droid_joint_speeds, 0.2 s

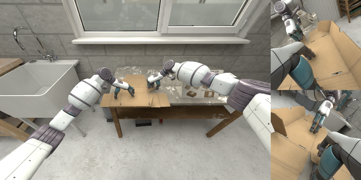R joints 104 34 -87 63 123 -63 -76, 849 -138 790, 0 9 -100, -1 100 9, 0, tips 24 30 133, 30 52 80, 8 50 80. L joints 71 27 -35 88 72 -81 -44, 767 92 791, 0 -3 -100, -21 98 -3, 119, tips 22 11 151, 30 -130 153, 6 -131 154. Torso joints 404. Base. Head 0 43. Camera 227 0 1360, 73 0 -68, 0 -100 0

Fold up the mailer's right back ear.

[0.09, -0.06, -0.01, 0.11, -0.05, 0.03, 0.21, 1.00, 0.000, 0.000, 0.000, 0.000, 0.000, 0.000, 0.000, 0.000, 0.000, 0.00, 0.00, 0.00, 0.00, 0.00, 0.00, 0.00, 0.01, 0.000, 0.000, 0.000, 0.000, 0.000, 0.000, 0.000, 0.000, 0.000, 0.000, 0.000, 0.000, 0.00, 0.00, 0.00]
